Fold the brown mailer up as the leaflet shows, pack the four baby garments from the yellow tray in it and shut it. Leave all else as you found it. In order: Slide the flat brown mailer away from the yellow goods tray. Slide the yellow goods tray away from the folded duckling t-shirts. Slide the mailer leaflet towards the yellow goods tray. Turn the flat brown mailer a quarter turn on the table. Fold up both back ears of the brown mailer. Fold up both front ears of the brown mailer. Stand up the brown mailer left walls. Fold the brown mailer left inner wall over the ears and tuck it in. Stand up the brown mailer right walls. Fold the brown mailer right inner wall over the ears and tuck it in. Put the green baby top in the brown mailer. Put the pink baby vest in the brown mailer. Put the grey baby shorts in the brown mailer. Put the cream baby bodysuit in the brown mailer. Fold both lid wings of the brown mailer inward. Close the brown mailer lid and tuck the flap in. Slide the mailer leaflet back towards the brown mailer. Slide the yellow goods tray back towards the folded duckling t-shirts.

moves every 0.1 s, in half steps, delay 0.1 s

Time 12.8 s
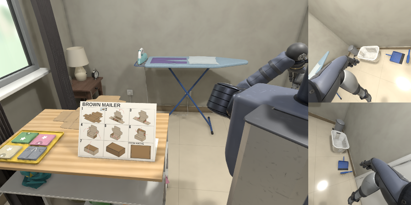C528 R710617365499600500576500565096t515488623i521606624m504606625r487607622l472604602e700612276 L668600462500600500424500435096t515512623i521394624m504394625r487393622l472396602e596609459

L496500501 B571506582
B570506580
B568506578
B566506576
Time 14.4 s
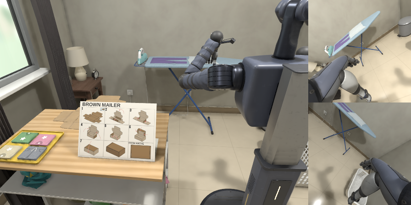C528 R698617530500600500507500600096t515488623i521606624m504606625r487607622l472604602e753612465 L599600568500600500493500400096t515512623i521394624m504394625r487393622l472396602e549609516

R502500496 L503498497 B512501510
B507501506
hold
hold
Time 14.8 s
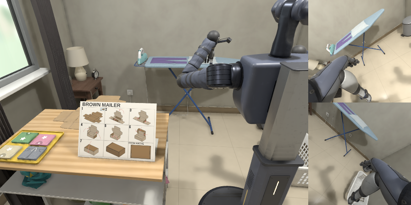C528 R695617537500600500504500600096t515488623i521606624m504606625r487607622l472604602e752612475 L596600573500600500496500400096t515512623i521394624m504394625r487393622l472396602e546609520

hold
hold
hold
R500500500
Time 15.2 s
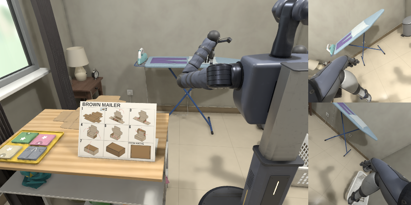C528 R695617536500600500504500600096t515488623i521606624m504606625r487607622l472604602e752612475 L596599572500600500496500400096t515512623i521394624m504394625r487393622l472396602e546609520

hold
hold
hold
hold
B500500500 E504500
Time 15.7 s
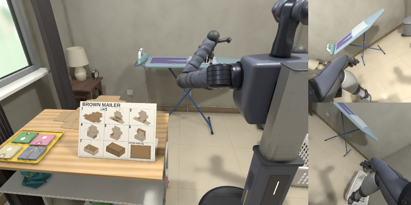C528 R695617536500600500504500600096t515488623i521606624m504606625r487607622l472604602e752612475 L596599572500600500496500400096t515512623i521394624m504394625r487393622l472396602e546609520

E519500
E543500
E573500
E602500
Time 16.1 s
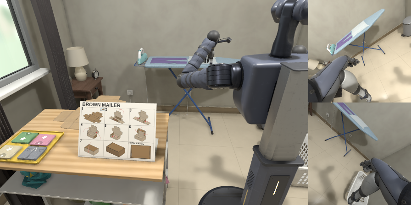C528 R695617536500600500504500600096t515488623i521606624m504606625r487607622l472604602e752612475 L596599572500600500496500400096t515512623i521394624m504394625r487393622l472396602e546609519

E627500
E647500
E660500
E665500
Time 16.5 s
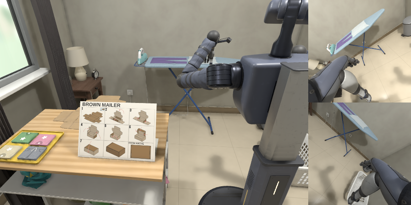C528 R695617536500600500504500600096t515488623i521606624m504606625r487607622l472604602e752612475 L596599572500600500496500400096t515512623i521394624m504394625r487393622l472396602e546609519

E663500
E653500
E637500
E614500
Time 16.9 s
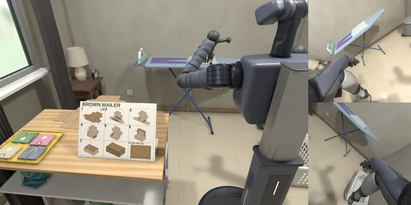C528 R695617536500600500504500600096t515488623i521606624m504606625r487607622l472604602e752612475 L596599572500600500496500400096t515512623i521394624m504394625r487393622l472396602e546609520

E585500
E553500
hold
hold
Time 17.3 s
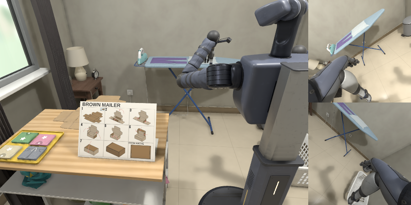C528 R695617536500600500504500600096t515488623i521606624m504606625r487607622l472604602e752612475 L596599572500600500496500400096t515512623i521394624m504394625r487393622l472396602e546609520

hold
hold
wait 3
R500494500 L500494500
R500480500e500482500 L500480500e500482500
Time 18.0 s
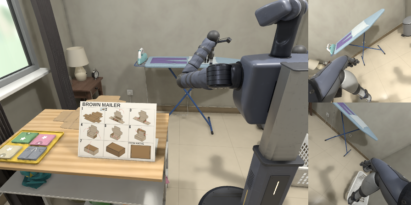C528 R695617536500600500504500600096t515488623i521606624m504606625r487607622l472604602e752612476 L596599572500600500496500400096t515512623i521394624m504394625r487393622l472396602e546608520

R500464500e501464498 L500464500e500464500
R498452499e499456502 L500452497e500454500
R500446497e498454506 L500446497e502450504
R500452500e500456503 L500452500e500454503
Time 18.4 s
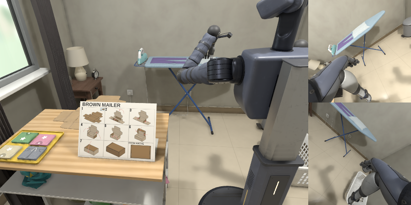C528 R695607536500600500504500600096t515488623i521606624m504606625r487607622l472604602e752603477 L596589572500600500496500400096t515512623i521394624m504394625r487393622l472396602e547599520

R500460500e500458500 L500460500e500460500
R500462500e500460500 L500462500e500460500
R500462500e500460500 L500462500e500462500
R500464500e500462497 L500464500e498464499
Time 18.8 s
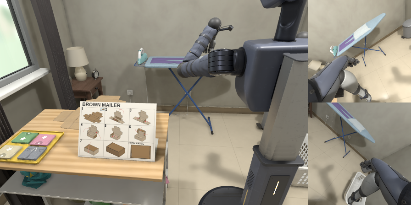C528 R695598536500600500504500600096t515488623i521606624m504606625r487607622l472604602e752594477 L596580572500600500496500400096t515512623i521394624m504394625r487393622l472396602e547590520

R500474500e501466491 L500474500e496470495
hold
hold
R500500500
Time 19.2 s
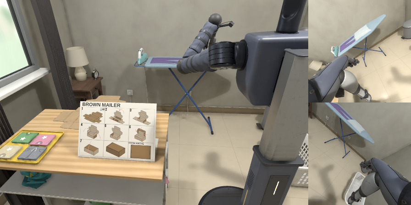C528 R695595536500600500504500600096t515488623i521606624m504606625r487607622l472604602e752590475 L596577572500600500496500400096t515512623i521394624m504394625r487393622l472396602e546586519

hold
hold
B501500500
B505500500
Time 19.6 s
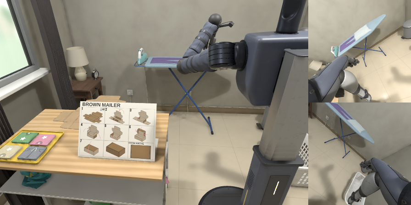C528 R695595536500600500504500600096t515488623i521606624m504606625r487607622l472604602e752590476 L596577572500600500496500400096t515512623i521394624m504394625r487393622l472396602e546586520

B514500499
B524500498
B532500496
B540500495
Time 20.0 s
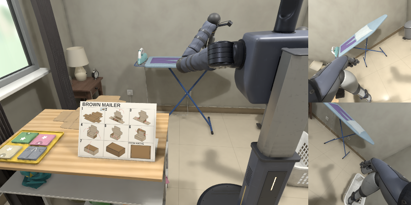C528 R695594543500600500503500600096t515488623i521606624m504606625r487607622l472604602e752590482 L595577578500600500497500400096t515512623i521394624m504394625r487393622l472396602e546586525

B548499495
B555499495
B560499497
B563499499
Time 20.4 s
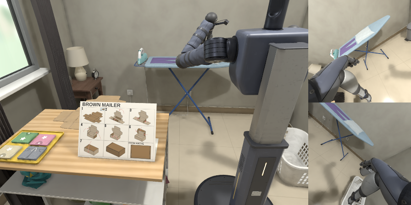C528 R697595568500600500505500600096t515488623i521606624m504606625r487607622l472604602e754590508 L598577604500600500495500400096t515512623i521394624m504394625r487393622l472396602e548586553

B566500499
B568500499
B569499498
B568499498
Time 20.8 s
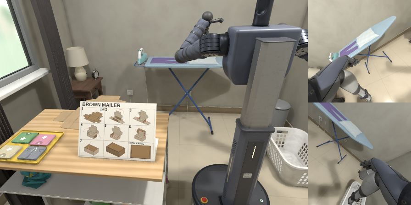C528 R699595598500600500505500600096t515488623i521606624m504606625r487607622l472604602e755590536 L600577635500600500495500400096t515512623i521394624m504394625r487393622l472396602e550586583

B566500500
B562500501
B557500499
B551500499
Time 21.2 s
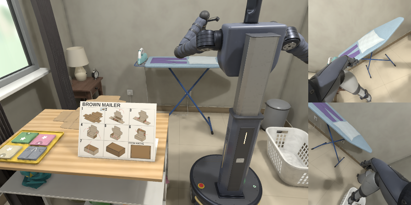C528 R701595626500600500505500600096t515488623i521606624m504606625r487607622l472604602e757590564 L602577663500600500495500400096t515512623i521394624m504394625r487393622l472396602e552586611

B545500499
B537500499
B529500499
B520500499
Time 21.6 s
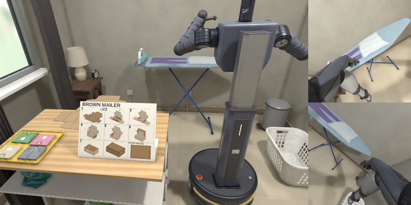C528 R702595641500600500506500600096t515488623i521606624m504606625r487607622l472604602e758590578 L603577679500600500494500400096t515512623i521394624m504394625r487393622l472396602e553586625

B510500500
B503500502
B504500507
B510500514
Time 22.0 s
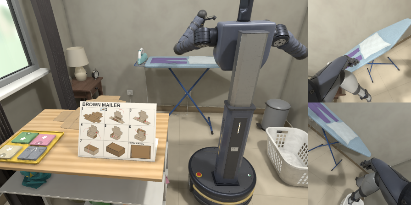C528 R702595645500600500506500600096t515488623i521606624m504606625r487607622l472604602e758590583 L603577682500600500494500400096t515512623i521394624m504394625r487393622l472396602e553586631

B516500521
R497504510 B521500528
R497502508 L495504506 B526500534
B531501540
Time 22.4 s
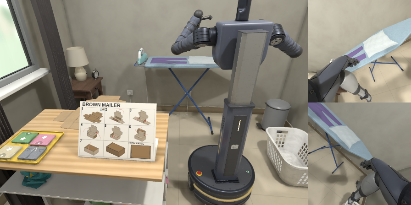C528 R695595657500600500499500600096t515488623i521606624m504606625r487607622l472604602e755590596 L594577687500600500501500400096t515512623i521394624m504394625r487393622l472396602e548586632

B535501546
B540502550
B544502555
R497502506 B548502561
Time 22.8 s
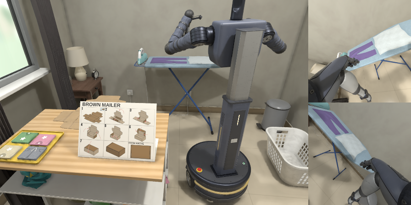C528 R673595684500600500482500598096t515488623i521606624m504606625r487607622l472604602e742590638 L569577697500600500518500402096t515512623i521394624m504394625r487393622l472396602e532586635

B551503565
L496500498 B554503571
R496498498 B557504573
B560504576
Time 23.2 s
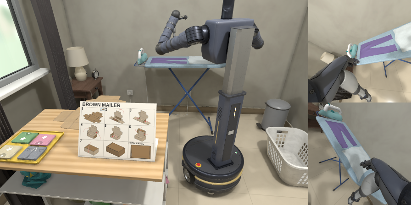C528 R640595713500600500462500592096t515488623i521606624m504606625r487607622l472604602e717590682 L535577703500600500538500408096t515512623i521394624m504394625r487393622l472396602e512586635

R496500500 B562505578
B563505580
B564505581
L497500497 B565505581
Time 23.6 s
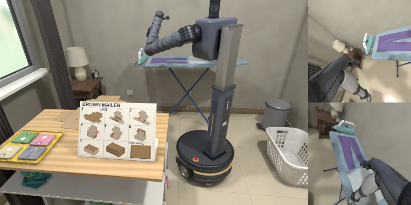C528 R601595735500600500443500582096t515488623i521606624m504606625r487607622l472604602e688590716 L501577703500600500557500418096t515512623i521394624m504394625r487393622l472396602e496586632

B566505582
B565505582
B564505582
B564505581
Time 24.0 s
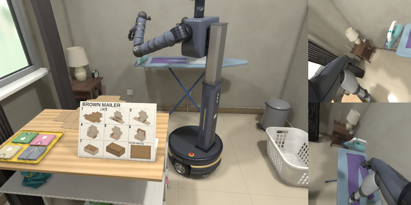C528 R543595750500600499422500562096t515488623i521606624m504606625r487607622l472604602e626590760 L456577691500600500578500438096t515512623i521394624m504394625r487393622l472396602e469586620

B562505578
B560505576
B558505572
B555504568
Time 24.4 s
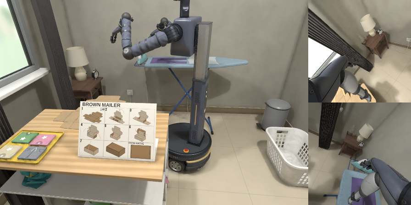C528 R494595749500600500409500542096t515488623i521606624m504606625r487607622l472604602e571590779 L423577671500600500591500458096t515512623i521394624m504394625r487393622l472396602e453586605

B552504564
B549504561
B545504556
R503498499 B540503549
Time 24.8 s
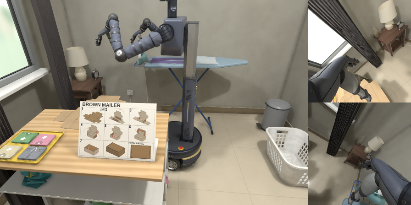C528 R459595742500600500403500525096t515488623i521606624m504606625r487607622l472604602e535590784 L403577652500600500597500474096t515512623i521394624m504394625r487393622l472396602e445586594

L503498499 B536503543
B532502537
L504498502 B527502530
B522502523
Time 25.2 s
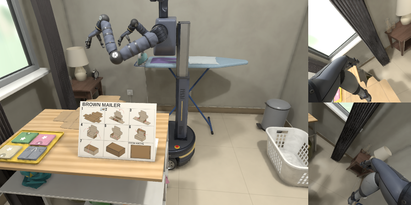C528 R432595731500600500401500512096t515488623i521606624m504606625r487607622l472604602e500590783 L389577635500600500599500488096t515512623i521394624m504394625r487393622l472396602e438586582

R504500500 B517501518
R506498502 L503498502 B511501511
L505496503 B506501506
hold
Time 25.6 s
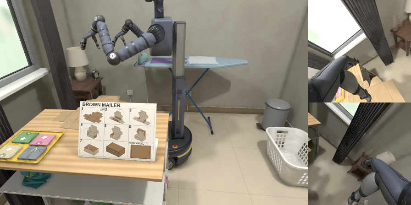C528 R422595726500600500400500507096t515488623i521606624m504606625r487607622l472604602e485590782 L383577628500600500600500493096t515512623i521394624m504394625r487393622l472396602e435586577

hold
hold
hold
hold
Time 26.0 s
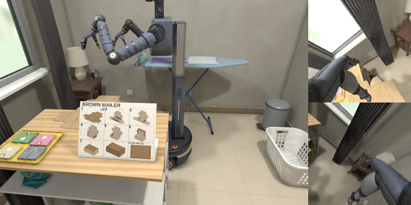C528 R422595727500600500400500507096t515488623i521606624m504606625r487607622l472604602e484590782 L384577628500600500600500493096t515512623i521394624m504394625r487393622l472396602e434586577

hold
hold
hold
B502500500
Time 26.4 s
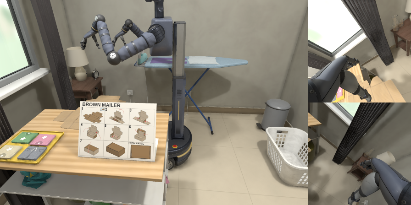C528 R422595726500600500400500506096t515488623i521606624m504606625r487607622l472604602e484590782 L384577628500600500600500494096t515512623i521394624m504394625r487393622l472396602e435586577

B510500503
B523500506
B535500505
B545500503
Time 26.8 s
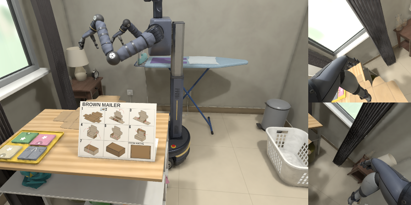C528 R412594723499600500400499503096t515488623i521606624m504606625r487607622l472604602e471590781 L377576623499600500600501497096t515512623i521394624m504394625r487393622l472396602e429586574

B553499507
B559499510
B562499513
B563500516
